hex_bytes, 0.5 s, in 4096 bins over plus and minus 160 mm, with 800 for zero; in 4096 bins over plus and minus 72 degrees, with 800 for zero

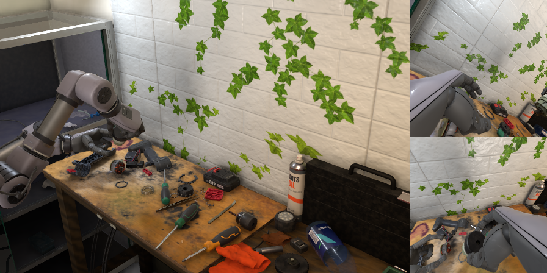R -262 533 1182, -36 81 46, 92 23 32, 44, tips 15 16 124, 23 75 126, 5 75 125, -12 43 55, -28 40 50. L -328 642 1304, 86 25 -45, -50 21 -84, 52, tips 15 -13 125, 24 -80 125, 5 -81 125, -11 -40 66, -27 -37 59. Base. Camera 1462, -1 43 90, 100 3 0

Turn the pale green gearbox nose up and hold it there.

80A6289779119D4726B20800800800800800800800800800800800800800800800722AB638D8EE85B82E751800800800800800800800800800800800800800800800800800800
